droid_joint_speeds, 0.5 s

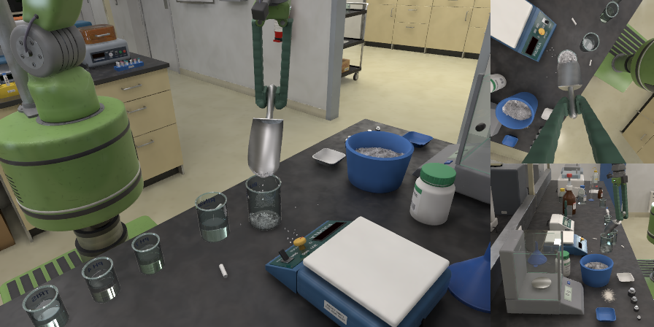R joints 59 28 93 11 64 -102, 406 -444 272, 10 16 -98, -63 78 6, 18. Torso joints 114. Camera -141 -1017 547, 54 68 -49, 76 -65 -7

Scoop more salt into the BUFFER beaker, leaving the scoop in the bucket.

[-0.53, 0.11, -0.02, -0.70, -0.05, 0.85, 1.00, 0.000]
